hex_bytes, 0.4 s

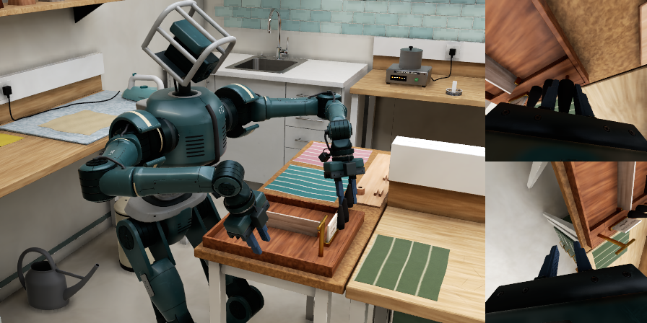R 40 638 1113, 34 90 27, 51 -42 75, 29. L 306 690 1448, 12 94 -32, 94 0 34, 28. Base. Camera 1642, 0 36 93, 100 0 0

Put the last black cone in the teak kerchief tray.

800800800800800800BC483E8078AC800800800FFF800800800
